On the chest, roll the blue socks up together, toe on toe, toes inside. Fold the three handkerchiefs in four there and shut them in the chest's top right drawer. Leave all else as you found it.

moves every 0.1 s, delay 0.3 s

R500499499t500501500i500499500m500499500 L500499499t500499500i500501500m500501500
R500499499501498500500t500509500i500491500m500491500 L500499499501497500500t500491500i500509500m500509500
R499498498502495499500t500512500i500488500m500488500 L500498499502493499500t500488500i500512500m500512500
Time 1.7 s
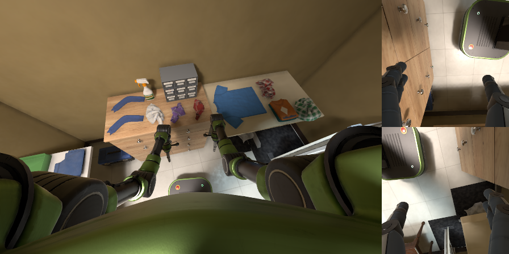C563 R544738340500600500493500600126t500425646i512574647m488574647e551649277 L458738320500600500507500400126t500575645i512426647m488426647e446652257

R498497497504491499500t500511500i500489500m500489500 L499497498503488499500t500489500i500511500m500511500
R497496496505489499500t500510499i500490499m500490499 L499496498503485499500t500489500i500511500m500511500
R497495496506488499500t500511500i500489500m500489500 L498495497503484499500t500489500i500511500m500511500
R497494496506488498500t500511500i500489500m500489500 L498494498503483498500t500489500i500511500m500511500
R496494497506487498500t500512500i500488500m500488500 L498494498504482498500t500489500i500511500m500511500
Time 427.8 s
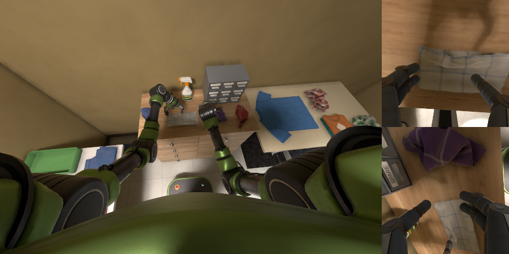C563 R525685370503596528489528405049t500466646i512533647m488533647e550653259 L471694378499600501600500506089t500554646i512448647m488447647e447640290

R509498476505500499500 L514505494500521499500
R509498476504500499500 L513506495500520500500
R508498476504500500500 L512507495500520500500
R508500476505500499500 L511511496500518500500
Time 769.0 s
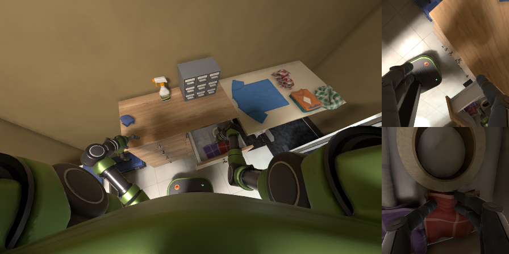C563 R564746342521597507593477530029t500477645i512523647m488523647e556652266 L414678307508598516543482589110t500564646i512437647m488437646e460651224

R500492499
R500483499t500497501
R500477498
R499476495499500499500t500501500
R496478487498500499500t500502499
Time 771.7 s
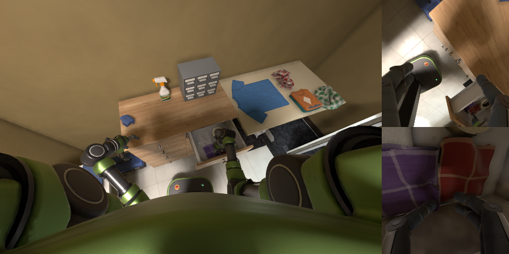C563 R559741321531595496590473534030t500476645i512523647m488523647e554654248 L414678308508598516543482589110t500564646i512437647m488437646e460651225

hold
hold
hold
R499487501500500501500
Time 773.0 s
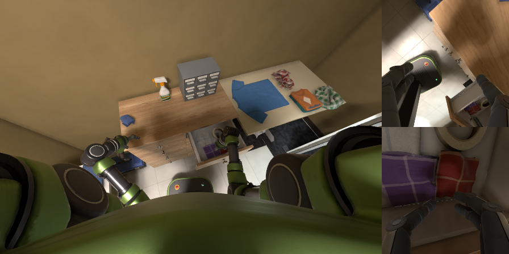C563 R560728324526596506587474543030t500476645i512523647m488523647e553654243 L414678308508598516543482589110t500564646i512437647m488437646e460651225

hold
R501498500
hold
hold
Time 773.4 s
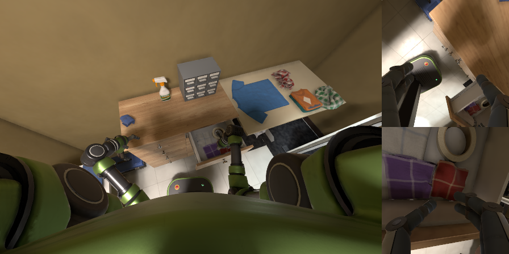C563 R560720325523596517580471553030t500476645i512523647m488523647e553653240 L414678308508598516543482589110t500564646i512437647m488437646e460651225

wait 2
R502495499502496500500
R503491498504492501500
R505486497506488501500
R506485495507486502500
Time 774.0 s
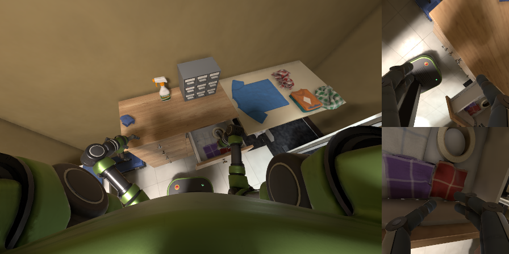C563 R561719325523596518579471554030t500476645i512523647m488523647e553653239 L414678308508598516543482589110t500564646i512437647m488437646e460651225

R507484495507484502500
R508485494508484502500
R508485494508483502500
R509486493509483502500
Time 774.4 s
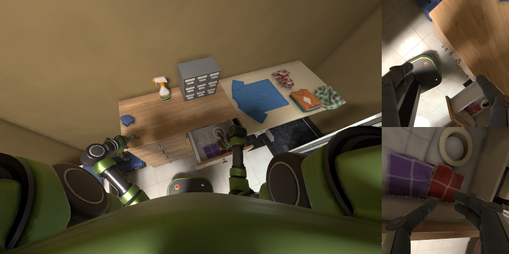C563 R562715325519595526573469561030t500476645i512523647m488523647e552653236 L414678308508598516543482589110t500564646i512437647m488437646e460651225

R509487493509482502500
R510488492509482502500
R510489491509481502500
R511491490509481502500
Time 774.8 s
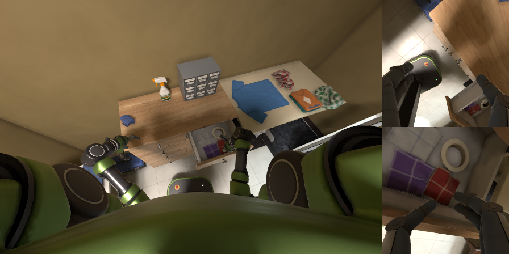C563 R564711324512593536563465570030t500476645i512523647m488523647e550652232 L414678308508598516543482589110t500564646i512437647m488437646e460651225

R511494491509480502500
R512496490509480502500
R513499490510480502500
R514500489510480502500
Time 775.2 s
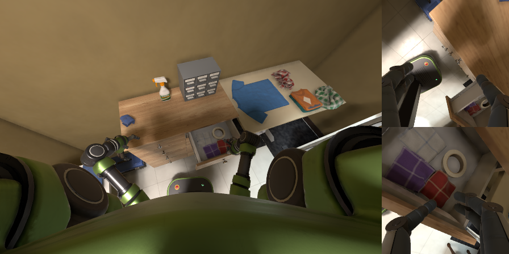C563 R567708321501589546549459577030t500476645i512523647m488523647e546651228 L414678308508598516543482589110t500564646i512437647m488437646e460651225

R515501488510480502500
R516501486510480502500
R517502485510480502500
R517502484510479502500
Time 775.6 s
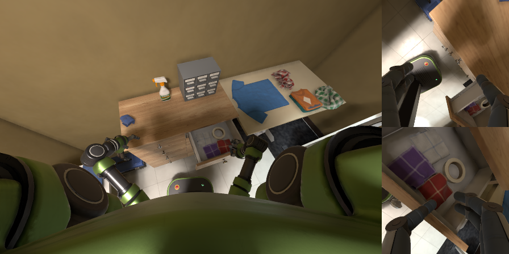C563 R571707318486582555530451582030t500476645i512523647m488523647e541650227 L414678308508598516543482589110t500564646i512437647m488437646e460651225

R517503483510479502500
R516503482509480502500
R515504482509480502500
R513504481509480502500
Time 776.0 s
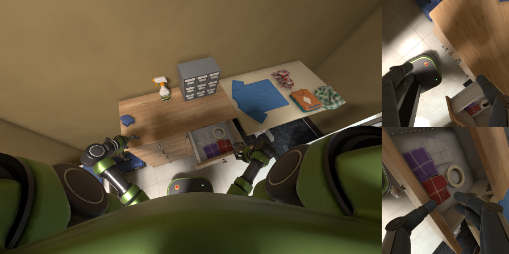C563 R576707314471575559513442580030t500476645i512523647m488523647e537650230 L414678308508598516543482589110t500564646i512437647m488437646e460651225

R510505481509480502500
R507506479509481502500
R505512477509482502500
R502520475509482502500
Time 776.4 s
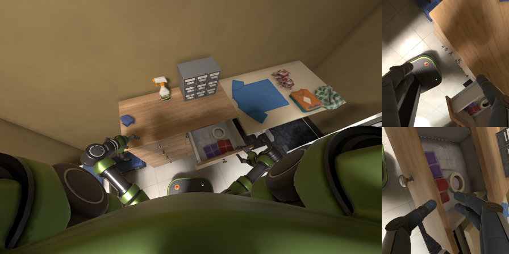C563 R580708308457568559498434575030t500476645i512523647m488523647e536651236 L414678308508598516543482589110t500564646i512437647m488437646e460651225

R499527476508482502500
R497532480508483502500
R495534486506486501500
R494536492505490500500
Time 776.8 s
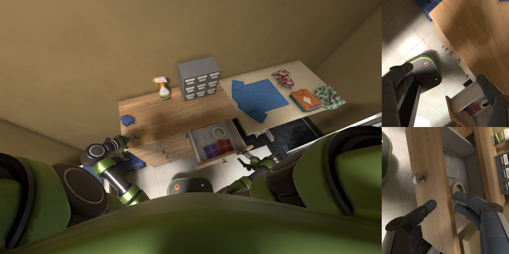C563 R582712301443561555485427566030t500476645i512523647m488523647e537652239 L414678308508598516543482589110t500564646i512437647m488437646e460651225

R493537496503493500500
R492537498502495500500
R494527499
hold
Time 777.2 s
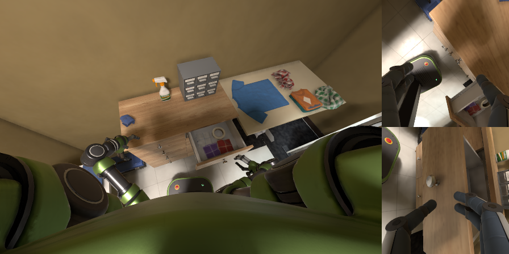C563 R580723297435557550477422558030t500476645i512523647m488523647e538652242 L414678308508598516543482589110t500564646i512437647m488437646e460651225

hold
hold
hold
R499500502
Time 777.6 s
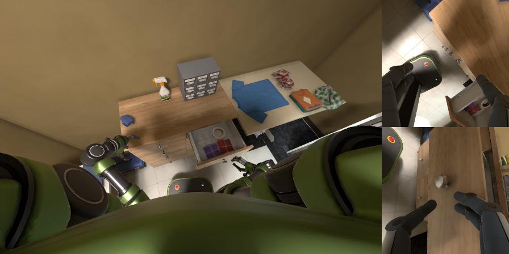C563 R578731297433556549475421556030t500476645i512523647m488523647e541653243 L414678308508598516543482589110t500564646i512437647m488437646e460651225

R498500505
R498500507
R497500508
R497500509
R497500509
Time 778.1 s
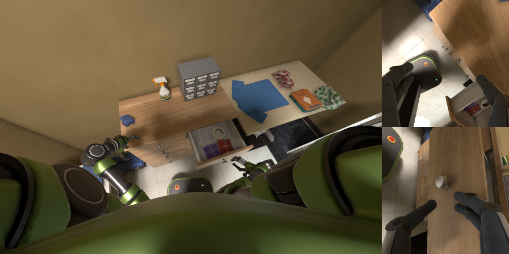C563 R578732297433556548475421556030t500476645i512523647m488523647e541653243 L414678308508598516543482589110t500564646i512437647m488437646e460651225

R497500510501500501500
R496500510
R495500513502501501500
R494500516503502501500m500503501
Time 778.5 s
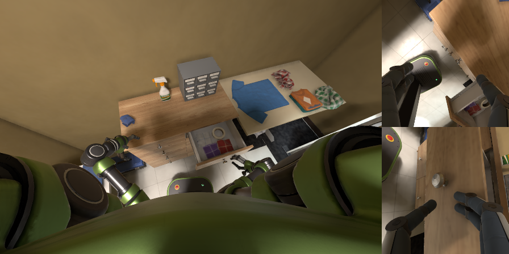C563 R577732300433556548475421557030t500476645i512523647m488523647e542653243 L414678308508598516543482589110t500564646i512437647m488437646e460651225

R492501520504503502500m500504501
R491501523504504503500m500505501
R490502526505504503500m500506502
R490502529505505503500m500507502
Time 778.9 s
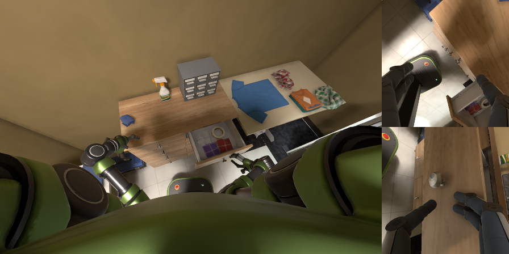C563 R576732304433554550476420555028t500476645i512523647m488520646e543653243 L414678308508598516543482589110t500564646i512437647m488437646e460651225

R489502531506505503500m500507502
R488501533506506503500m500508502
R487501534507507504500
R487502534507508504500m500508502
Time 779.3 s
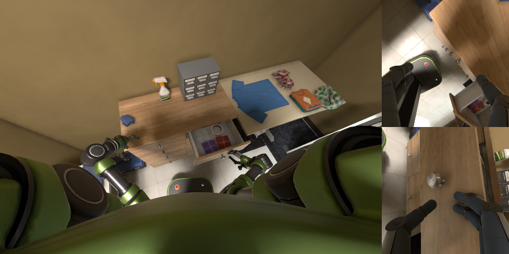C563 R573732311433550555481417552028t500476645i512523647m488520646e544653243 L414678308508598516543482589110t500564646i512437647m488437646e460651225

R487502534507509504500m500509502
R487502534507509504500
R487502534507509503500
R486502534507509503500m500509502
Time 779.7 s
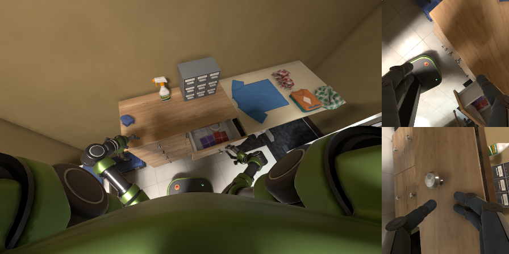C563 R569733322435543563488413547029t500476645i512523647m488521646e546653243 L414678308508598516543482589110t500564646i512437647m488437646e460651225

R486502534508510503500
R486502534508510503500
R487502534507509502500
R487501533507509501500m500508502
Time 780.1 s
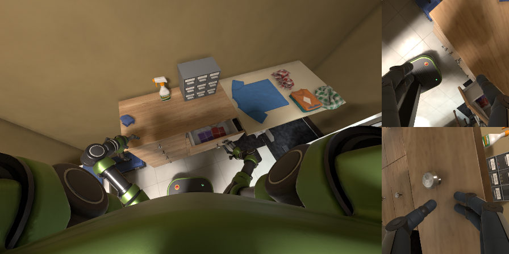C563 R565733333441536572496409541029t500476645i512523647m488522646e549654244 L414678308508598516543482589110t500564646i512437647m488437646e460651225

R488501532506508500500
R488501530506508500500
R489501529505507500500m500507502
R490501527505507500500
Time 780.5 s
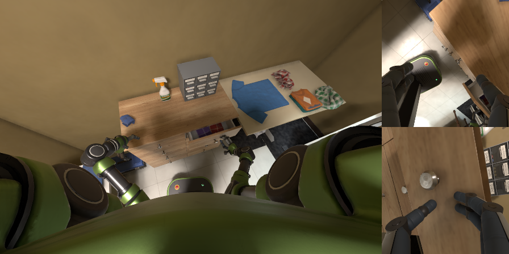C563 R561734344448528580502406534030t500476645i512523647m488523646e551654245 L414678308508598516543482589110t500564646i512437647m488437646e460651225

R491500525504506499500m500506502
R491501522504505499500
R492500520503505499500m500505501
R493500517503504499500m500504501
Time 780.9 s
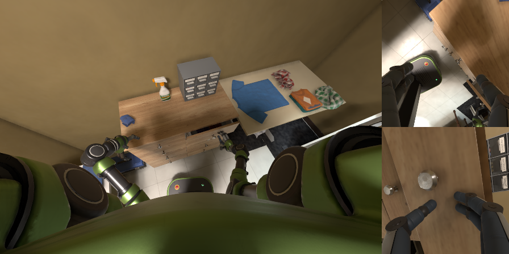C563 R558734353455523586505404528031t500476645i512523647m488525647e553654248 L414678308508598516543482589110t500564646i512437647m488437646e460651225

R495500514502503500500
R496500511
R497500507m500503501
hold
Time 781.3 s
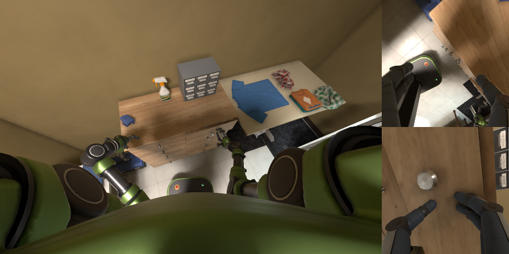C563 R556735360460520590505403524031t500476645i512523647m488525647e554654250 L414678308508598516543482589110t500564646i512437647m488437646e460651225

Rm500502501
R500500500500500500500m500501500
R500500499m500497499
Rm500496499
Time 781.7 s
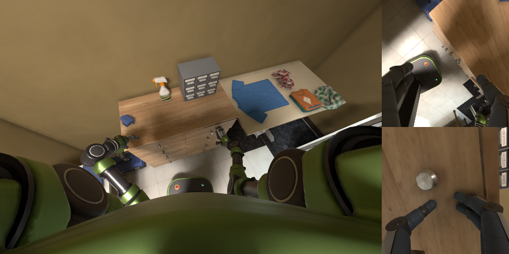C563 R555735363461519590506403523031t500476645i512523647m488526648e554654252 L414678308508598516543482589110t500564646i512437647m488437646e460651225

hold
R502499495t500491500i500509500m500507499
R505499488500499500500t500483500i500517499m500516499
R508499481499498499500t500476500i500524499m500523499
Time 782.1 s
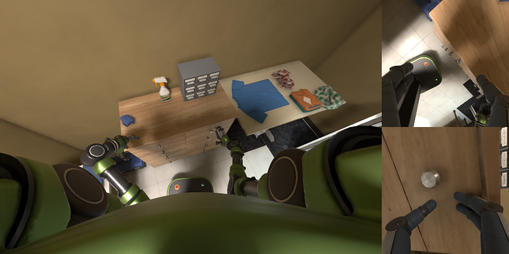C563 R555735363461519590506403523031t500476645i512523647m488525647e555654252 L414678308508598516543482589110t500564646i512437647m488437646e460651225

R511499476t500478500i500523500m500523500
R513498474499497499500t500485500
R514498471499497499500m500508500
R515497471498496499500
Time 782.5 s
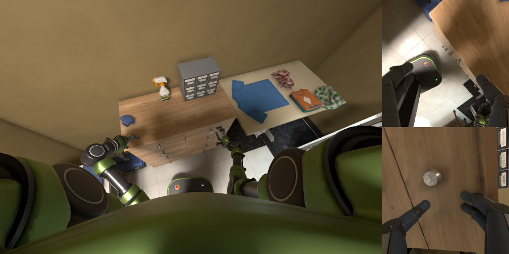C563 R556735360461519590505403523060t500461646i512537647m488538647e554654250 L414678307508598516543482589110t500564646i512437647m488437646e460651224

R515497470497495499500
R516495471496494498500
R516494471496494498500
R515494471496494498500
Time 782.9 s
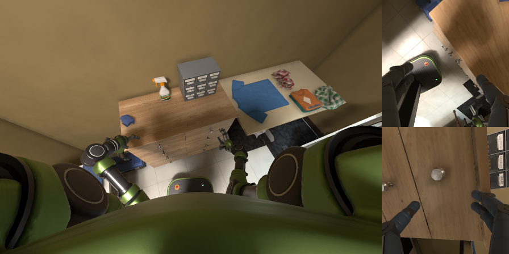C563 R560734352458521588503403525089t500446646i512553647m488552647e552654246 L414678308508598516543482589110t500564646i512437647m488437646e460651225

R515493472496494498500
R514492474496494498500
R513492476497494498500
R510493481498496498500
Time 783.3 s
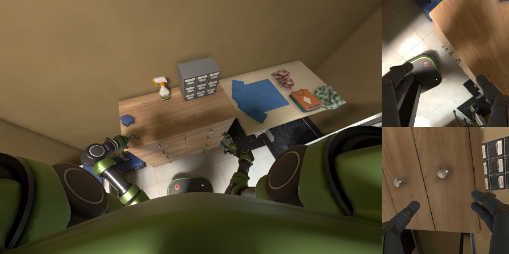C563 R565733343453526584500404529090t500446646i512553647m488553647e549654243 L414678308508598516543482589110t500564646i512437647m488437646e460651225

R506496487
R503498494499499499500
R501499497
hold
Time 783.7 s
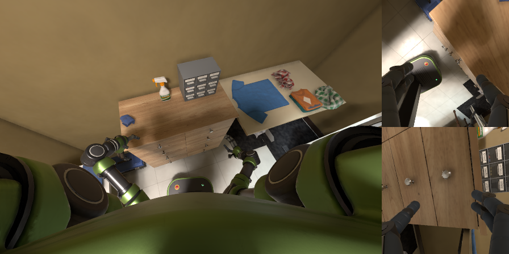C563 R569731335449530580496405532090t500446646i512553647m488553647e546653242 L414678308508598516543482589110t500564646i512437647m488437646e460651225

hold
hold
hold
hold
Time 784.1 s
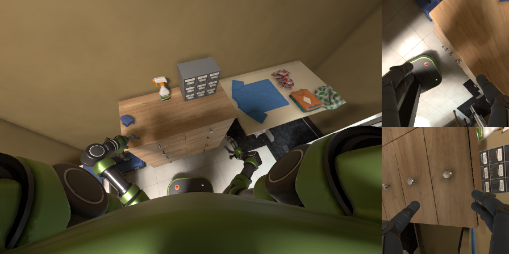C563 R569730333448531580495406533090t500446646i512553647m488553647e546653241 L414678308508598516543482589110t500564646i512437647m488437646e460651225

hold
hold
hold
hold
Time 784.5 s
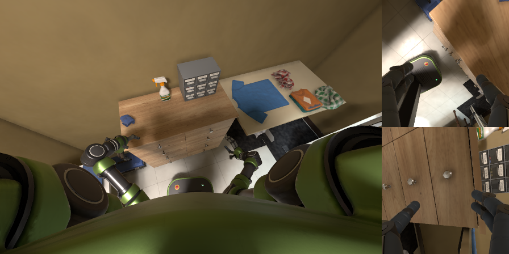C563 R569730333448531580495406533090t500446646i512553647m488553647e545653241 L414678308508598516543482589110t500564646i512437647m488437646e460651225

hold
hold
hold
hold
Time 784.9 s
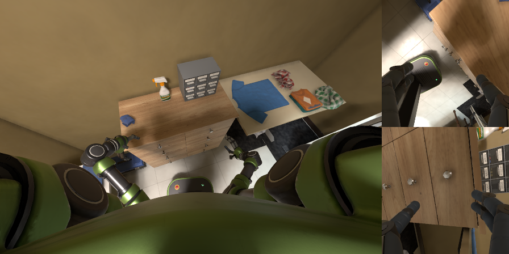C563 R569730333448531580495406533090t500446646i512553647m488553647e545653241 L414678308508598516543482589110t500564646i512437647m488437646e460651225

done
